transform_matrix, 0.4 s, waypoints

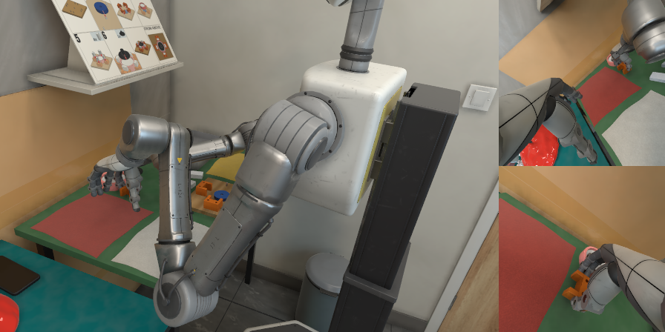R 704 44 30, 1 0 -100, 100 4 1, 47, tips 13 18 134, 26 81 135, 7 81 136, -11 46 60. L 487 264 196, 0 0 -100, -100 0 0, 104, tips 9 10 133, 25 -112 135, 6 -113 135, -11 -113 131. Base. Camera -118 771 696, 40 -79 -46, -86 -50 10
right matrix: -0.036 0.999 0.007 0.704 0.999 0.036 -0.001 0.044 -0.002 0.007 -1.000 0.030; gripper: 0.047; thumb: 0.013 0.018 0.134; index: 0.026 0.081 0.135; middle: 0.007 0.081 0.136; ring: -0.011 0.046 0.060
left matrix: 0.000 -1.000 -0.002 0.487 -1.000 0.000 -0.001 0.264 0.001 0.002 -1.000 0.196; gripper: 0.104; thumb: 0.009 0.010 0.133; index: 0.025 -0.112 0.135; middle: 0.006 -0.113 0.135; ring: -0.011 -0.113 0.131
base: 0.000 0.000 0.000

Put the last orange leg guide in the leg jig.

right matrix: -0.036 0.999 0.006 0.701 0.999 0.036 -0.002 0.040 -0.002 0.006 -1.000 0.071; gripper: 0.033; thumb: 0.015 0.039 0.130; index: 0.025 0.072 0.134; middle: 0.007 0.069 0.133; ring: -0.011 0.045 0.061
left matrix: 0.000 -1.000 -0.001 0.487 -1.000 0.000 0.000 0.264 0.000 0.001 -1.000 0.196
